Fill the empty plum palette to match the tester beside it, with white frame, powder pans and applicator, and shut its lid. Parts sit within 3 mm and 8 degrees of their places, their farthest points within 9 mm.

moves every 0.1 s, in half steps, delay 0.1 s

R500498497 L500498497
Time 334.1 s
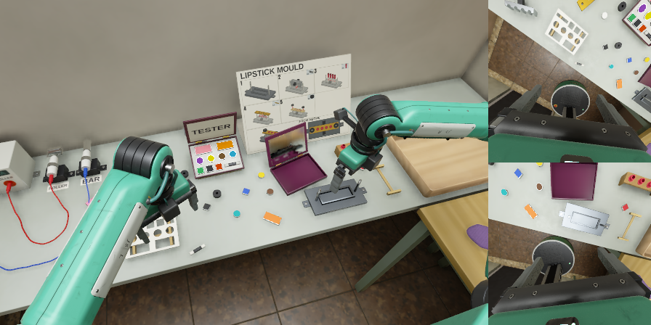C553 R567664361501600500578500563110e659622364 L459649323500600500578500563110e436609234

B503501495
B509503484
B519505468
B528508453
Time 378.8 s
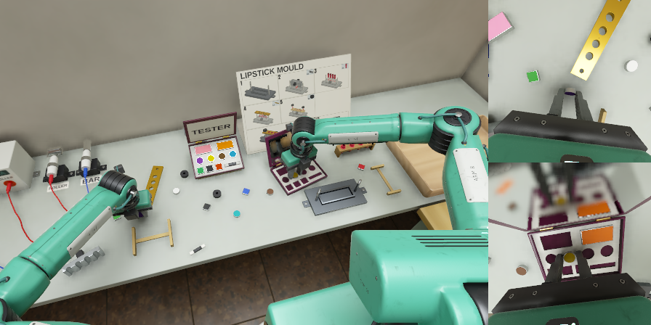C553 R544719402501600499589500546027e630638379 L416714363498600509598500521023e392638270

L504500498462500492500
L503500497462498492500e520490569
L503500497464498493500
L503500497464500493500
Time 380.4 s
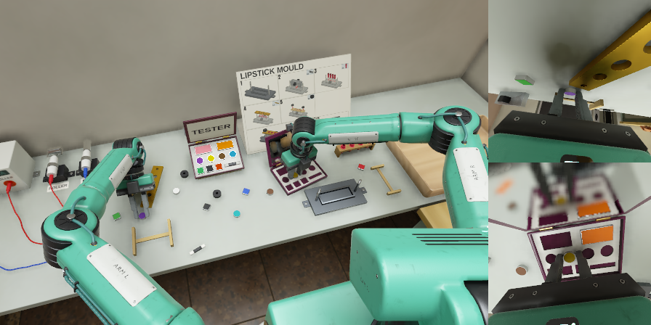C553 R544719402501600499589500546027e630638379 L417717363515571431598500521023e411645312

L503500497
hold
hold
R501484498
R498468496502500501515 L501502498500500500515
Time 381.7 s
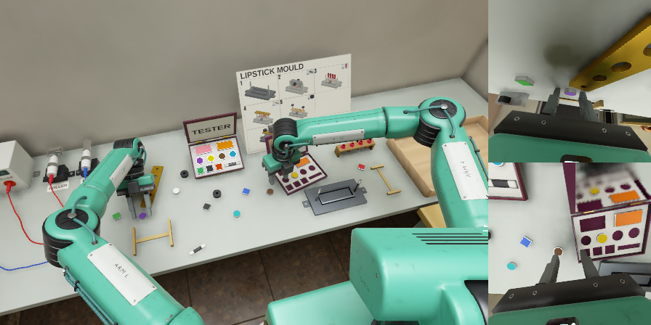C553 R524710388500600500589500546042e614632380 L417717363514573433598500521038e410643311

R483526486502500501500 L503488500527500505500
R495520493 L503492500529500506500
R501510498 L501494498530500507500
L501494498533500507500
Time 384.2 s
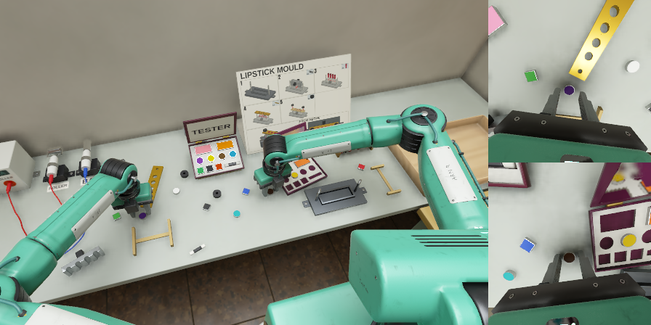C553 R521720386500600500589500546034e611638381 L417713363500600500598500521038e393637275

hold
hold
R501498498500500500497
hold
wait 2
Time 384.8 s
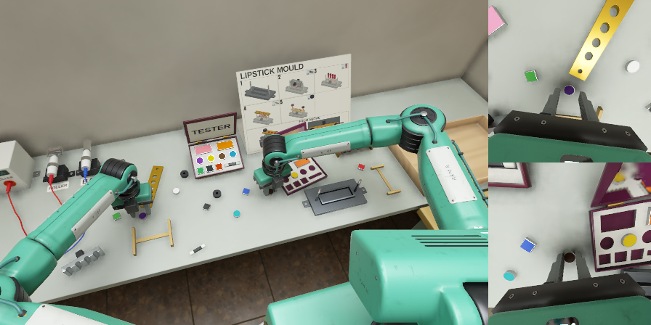C553 R521720386500600500589500546023e610638381 L417714363500600500598500521038e393637275

R504498498
hold
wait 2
R503480500
R507462504
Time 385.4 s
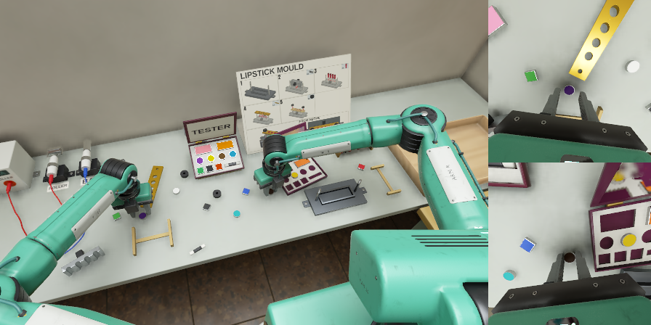C553 R521720386500600500589500546023e611637381 L417714363500600500598500521038e393637275

R527446515
R551440530
R575452547
R589474556e576484491
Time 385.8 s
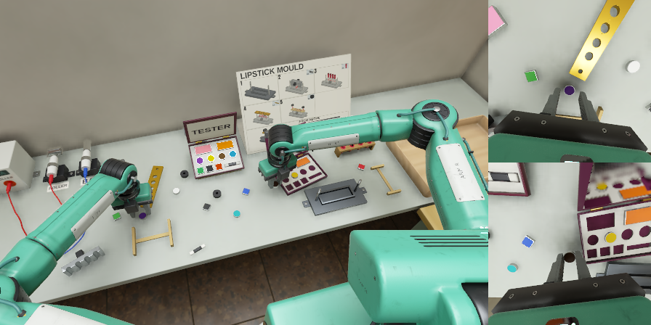C553 R528709391500600500589500546023e621632380 L417714363500600500598500521038e393637275

R595496558
R589508556
R571524544
R551534532
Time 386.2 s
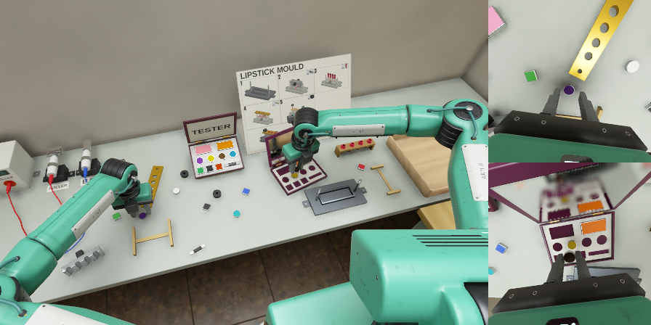C553 R547709403500600500589500545023e635633377 L417713363500600500598500521038e393637275

R528532516
R513526506
R503512500
R501504498
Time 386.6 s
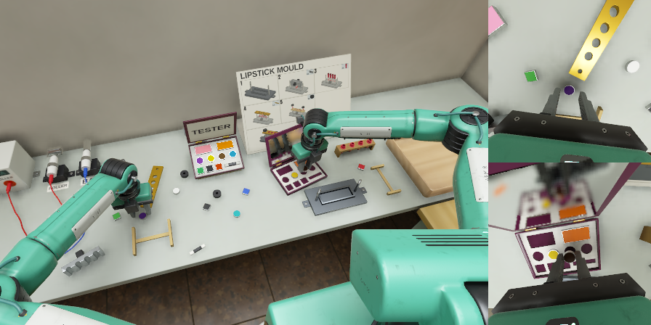C553 R552716406500600500589500546023e638636377 L417714363500600500598500521038e393637275

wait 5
R501498498
hold
hold
R501498498
hold
hold
hold
R503504500
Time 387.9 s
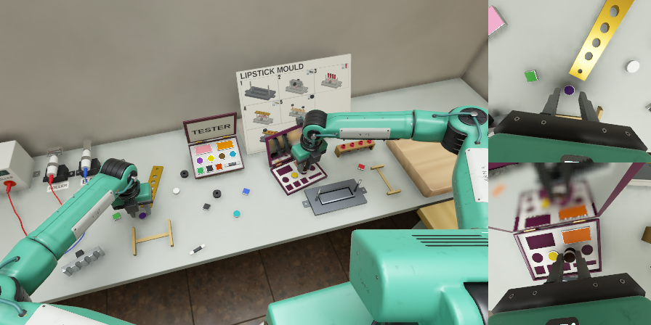C553 R552716406501600500589500546023e637636377 L417714363500600500598500521038e393637275

R503510500498500499500
R503512500
R501510498
R501508498
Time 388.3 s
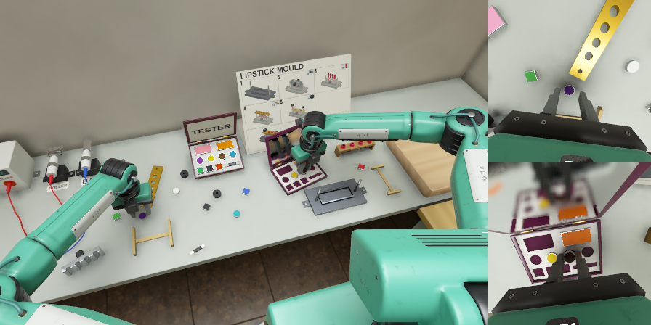C553 R552718406501600499589499546023e636637377 L417714363500600500598500521038e393637275

R501506498
hold
hold
hold
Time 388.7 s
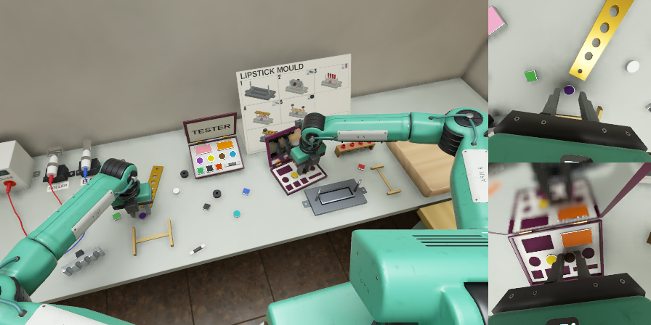C553 R552719406501600499589499546023e636638377 L417714363500600500598500521038e393637275

R501498498502500501504 L500508500500500500496
L498520499e504500517
L500520497e504500517
L503512500
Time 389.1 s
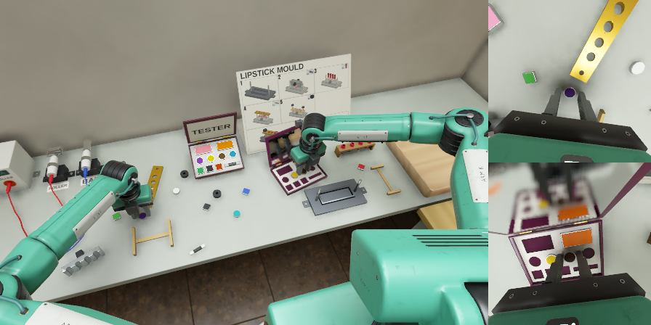C553 R552719406501600500589499546027e636638377 L417717364500600500598500521034e393636276

hold
L501500498
L501498498499500502487
R504498498
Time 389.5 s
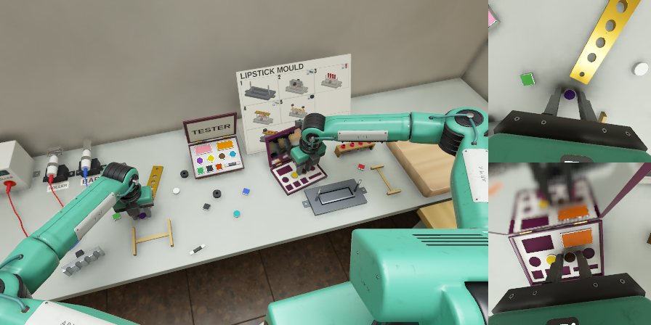C553 R552719406501600500589499546027e636638377 L417718364500600500598500521034e394637277

hold
hold
R501498498
L501498498500502500497
hold
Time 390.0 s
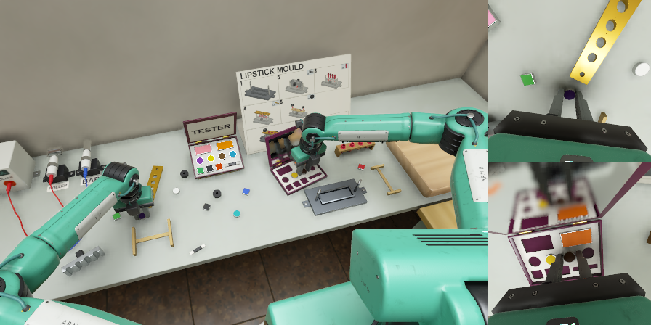C553 R552719406501600500589499546027e637638377 L417718364500600499598500521023e394637277

hold
R501482498 L504482498500498500500
R500462494500500500515 L509464502
R491440479 L526446509502498501500
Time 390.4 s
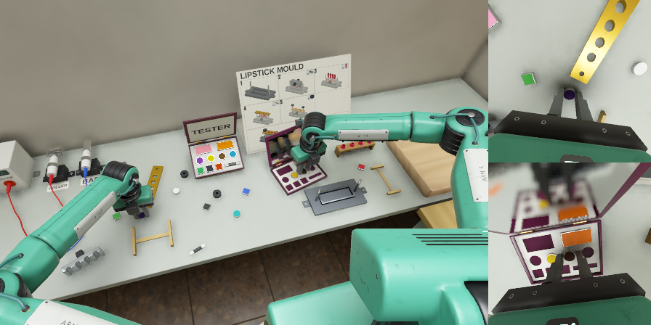C553 R552716406501600500589499546029e637636377 L417715364500600499598500521023e394636277

R481430461 L548440517502496501500
R466438438e482462500 L572450529500496500500
R456456416e469466503 L588466538500496500500
R457472402 L599482541500496500500
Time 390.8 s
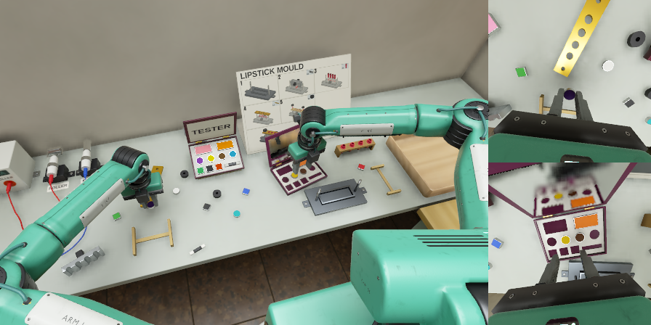C553 R545703394501600500589499545042e634628377 L431705370500600500597500524023e397632285

R470478396 L602492541500494500500e535486579
R490480390 L602498541500494500500e540488580
R509480390 L602498541501494498500e542492577
R526482394 L601498538501492498500e548498580
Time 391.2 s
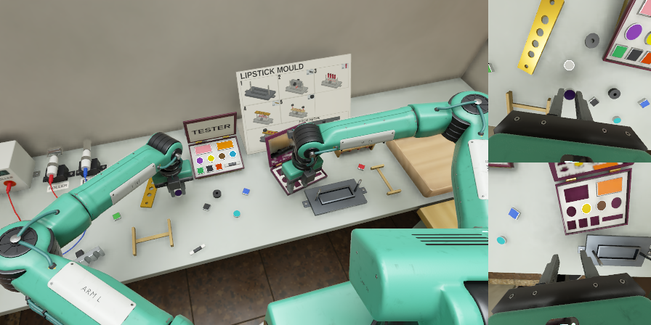C553 R541699371501600500589499546042e631624377 L452704379500600500596500528023e404629301

R535484402 L603498536500492500500e552496578
R535486417 L604496535500494500500e556496576
R531490435500500500500 L604496532500494500500e560500574
R523492454 L603498529501494498500e560498566
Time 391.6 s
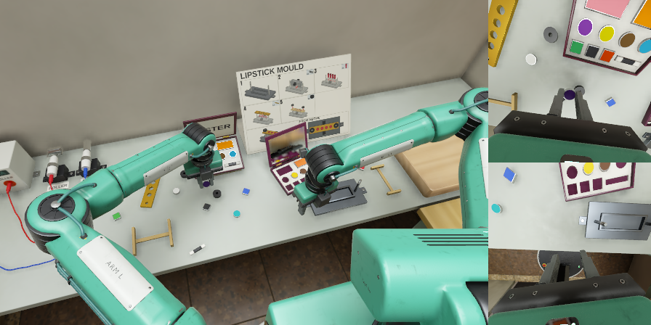C553 R547696354500600500589500545042e635621375 L474704386500600499594501533023e416628316

R514494470 L603500526503492500500
R507496485 L604498522502492501500
L607498519500494500500
L606498516501494498500
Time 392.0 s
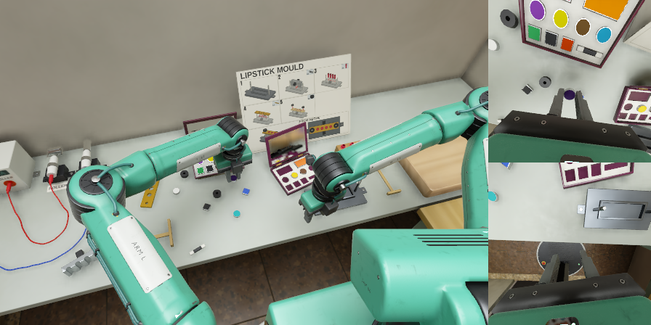C553 R549696350500600500589500545042e636620375 L496704391499600499592501538023e430628329

L606498516501494498500
L605498515500494500500e581502550
L605502515500494500500e588500548
L601508514e583508541
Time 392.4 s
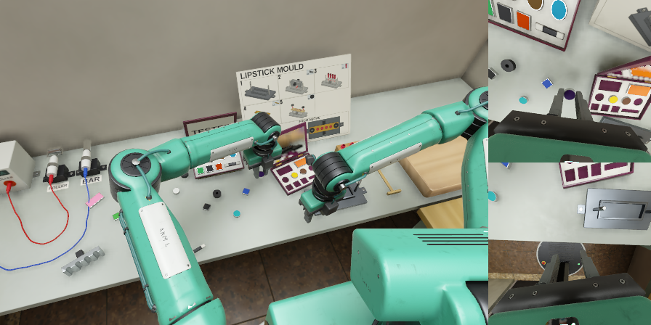C553 R549696350500600500589500545042e636620375 L518705395499600499591501542023e447628340

L593516513501496498500
R500498497 L573526509501496498500
L547534506501496498500
L524530502
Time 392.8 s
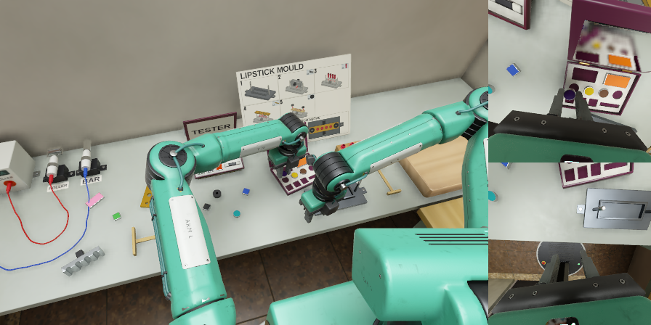C553 R549696350500600500589500545042e636620375 L534710397500600499589501545023e460632346

L508522499
L501510498
hold
hold
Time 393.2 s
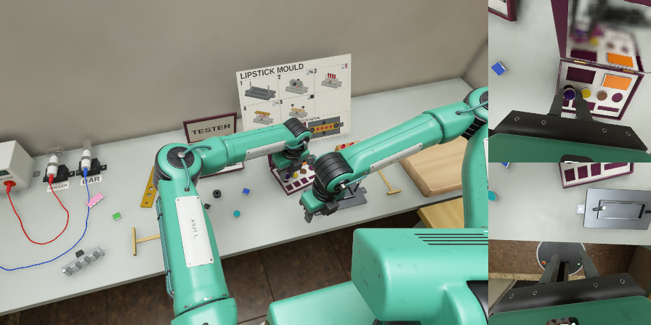C553 R549696350500600500589500545042e636620375 L536713398500600499589500545023e462634346

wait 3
L497498497
R497500497
L497498497
L497498497
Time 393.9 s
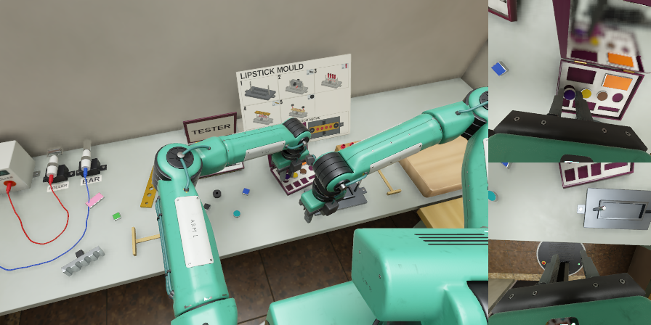C553 R549696350500600500589500545042e636620375 L535713398500600499589500545023e461634346

R498498496
hold
hold
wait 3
L500506497502500501500
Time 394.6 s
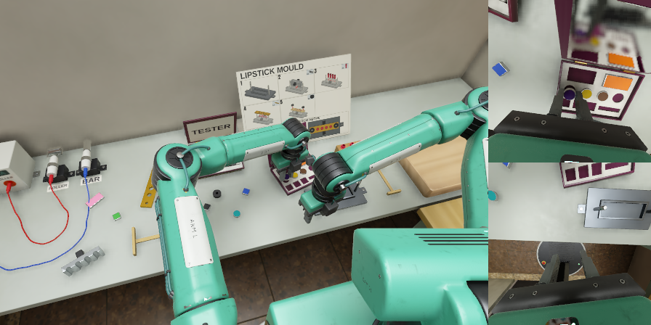C553 R549696350500600500589500545042e636620375 L535713398500600500589500545023e461634346

L500512497
L500512497
L498510499500498500500
L498508499
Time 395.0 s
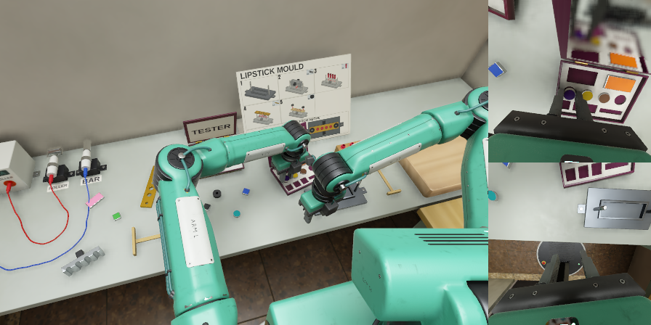C553 R549696350500600500589500545042e636620375 L535716398500600500589500546023e462636346

L498506499
hold
hold
hold
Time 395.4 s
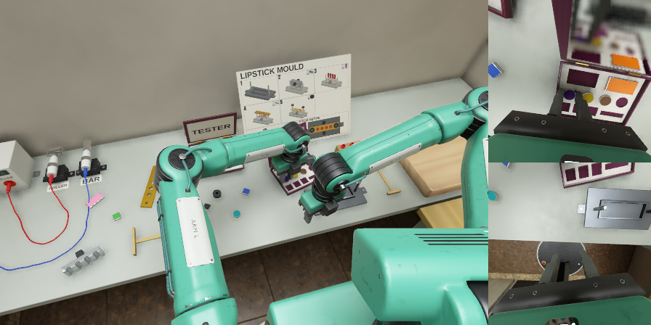C553 R549696350500600500589500545042e636620375 L535717398500600500589500546023e462636346

L500498497500500500504
hold
hold
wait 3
L500482497
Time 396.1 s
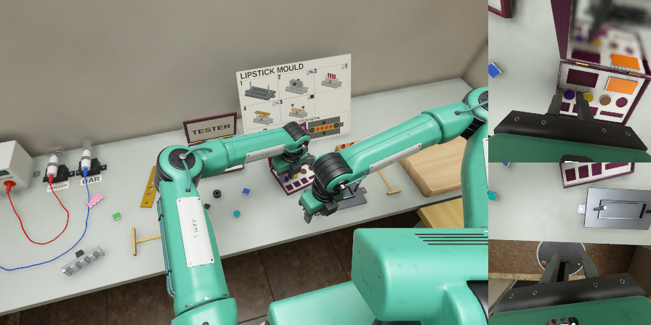C553 R549696350500600500589500545042e636620375 L535717398500600500589500546027e462636346

L493464496500500500514
L471448491
L443444484
L417454477500498500500
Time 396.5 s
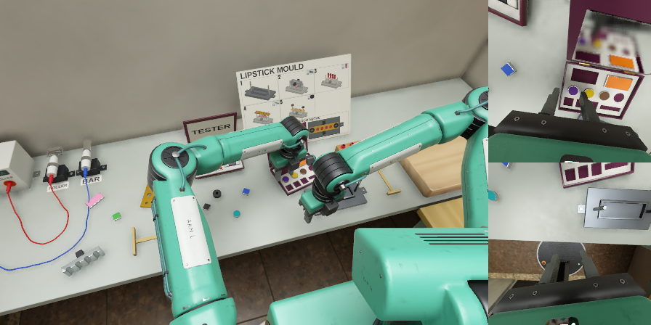C553 R549696350500600500589500545042e636620375 L529708396499600500589500546041e455631344

L400472473e418476460
R498498499 L391488471
R497498500 L389494470500498500500
R486500501 L389498470
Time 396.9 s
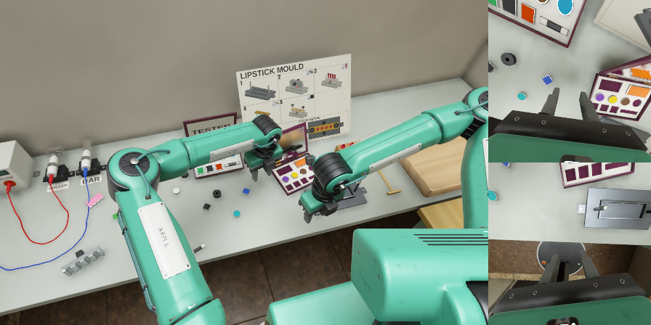C553 R549696350500600500589500545042e636620375 L507704391500600500588500547041e437627334

R469502506 L391498471
R444504513 L391500471499498502500
R424506519 L391500471e431498437
R408510522 L391498471500498500500e436500436
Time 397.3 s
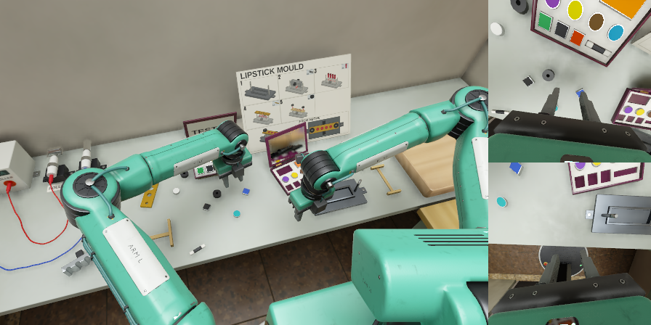C553 R538697353501600500589499545042e625621377 L484704385499600500588500548041e420627321

R400510523 L392498470500498500500e439504433
R399510525 L392498470e444506432
R399510525500500503500 L394498471500498500500e450504432
R401514524 L394498471499496502500
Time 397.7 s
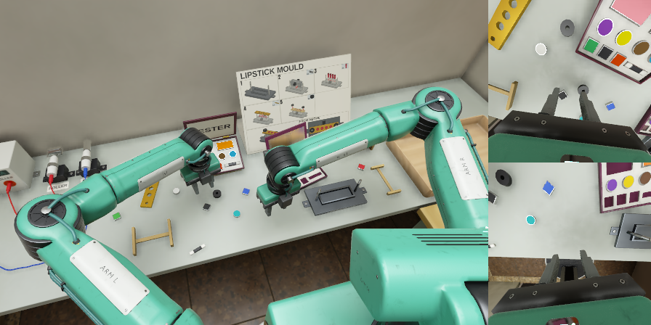C553 R516700359501600500589499545042e605624379 L461704379500600501587500549041e408628305

R403518526 L394498471499496502500
R410530524 L393496473
R424542519 L394498471500498500500
R449550514 L394498471
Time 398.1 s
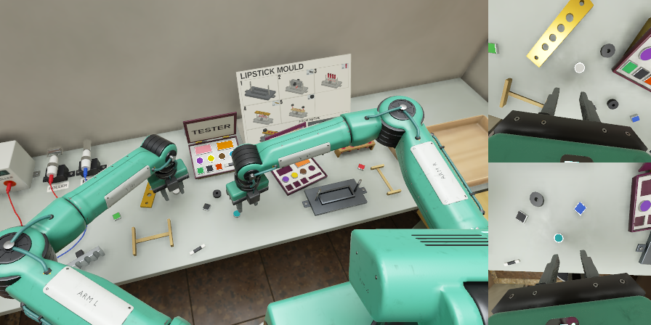C553 R497706364501600500589500545042e587631377 L437705374500600500586500551041e399630290

R471548510 L395498472e478504445
R489538504 L395496472499498502500
R499526502 L395498472
R501512498e496504499 L398506472502498501500
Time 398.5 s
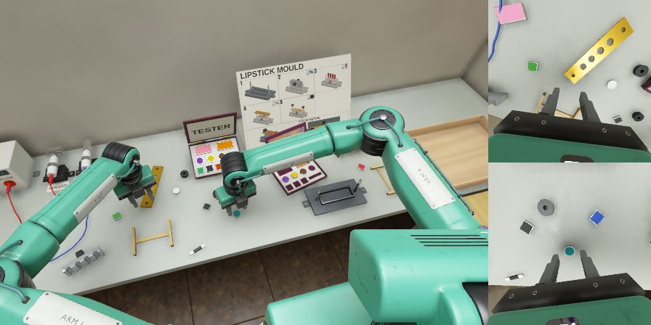C553 R493715365500600500589500545042e583636376 L414705368500600500586500552041e394632278

L404512474502498501500
L424522478
L448530485
L471528491
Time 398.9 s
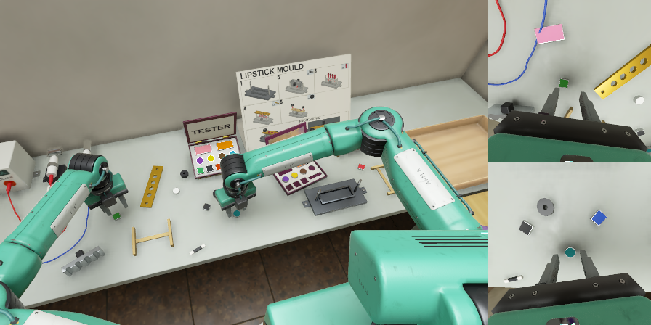C553 R493715365500600500589500546042e582636376 L397710364500600500585500553041e392635272

L490522494
L500510497
L503502500500498500500
L503498500
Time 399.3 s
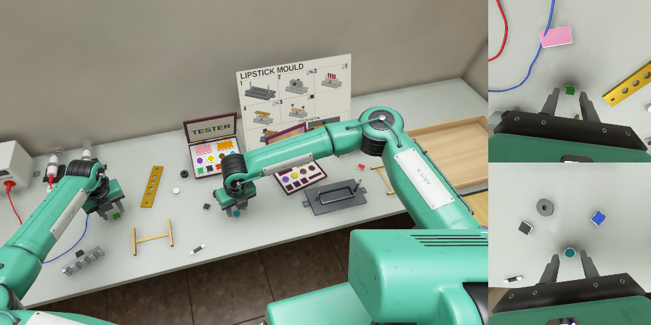C553 R493715365500600500589500546042e583636376 L396713363500600500585500553041e392637272

hold
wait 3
R506498500 L506496500
hold
hold
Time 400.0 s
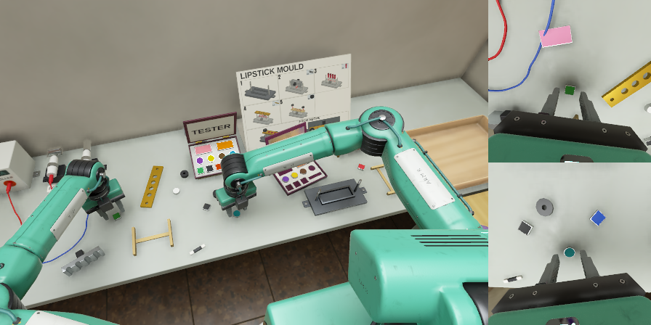C553 R493715365500600500589500546042e583636376 L396713363500600500585500553041e392637272

hold
hold
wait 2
R501512498500500500492
R500522500
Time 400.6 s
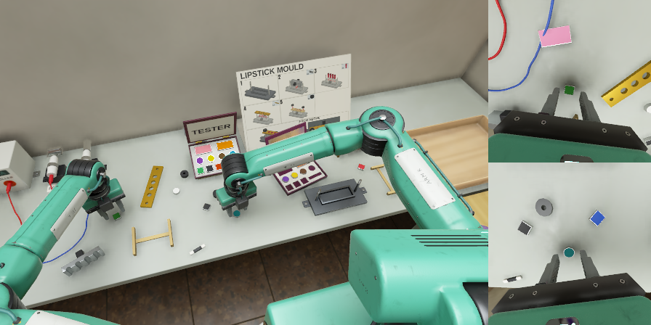C553 R493716365500600500589500546040e583636376 L396713363500600500585500553041e392637272

R498524499
R501514498
R501506498
hold
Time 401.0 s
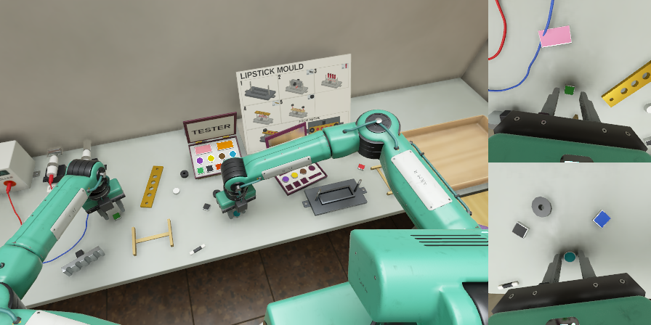C553 R493720365500600500589500546034e582638376 L396713364500600500585500553041e392637272

hold
R504498498500500500487
hold
hold
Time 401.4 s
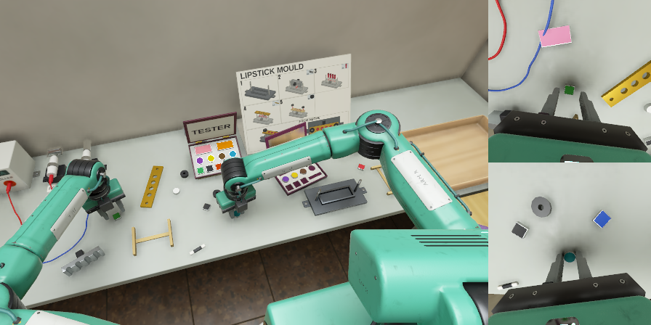C553 R493720365500600500589500546023e582638376 L396713363500600500585500553041e392637272

R501498498500500500497
hold
hold
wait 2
R503482500
